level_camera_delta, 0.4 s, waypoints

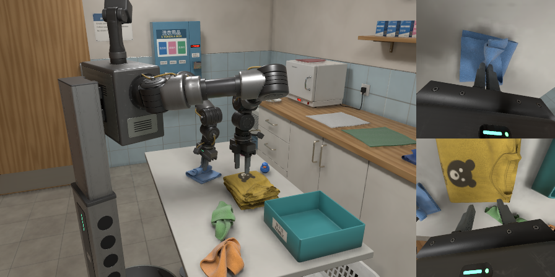R 131 581 1243, 0 100 0, 60 0 -80, 50. L -34 681 1469, -15 97 17, -63 -23 74, 5. Base. Camera 1533, -1 34 94, 100 2 0

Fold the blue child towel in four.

R499501500500501500500 L506519493502500502495 B500500499
